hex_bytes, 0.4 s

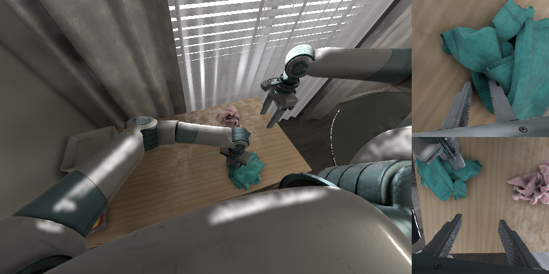R 275 481 405, 0 100 0, -13 0 99, 70. L 138 694 262, 6 100 -3, 85 -7 -52, 32. Base. Head -17 57. Camera 1469, 0 84 54, 100 0 0

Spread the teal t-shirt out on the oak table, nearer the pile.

80080080080080080073180282E8047FA7F9800D75800800800800800
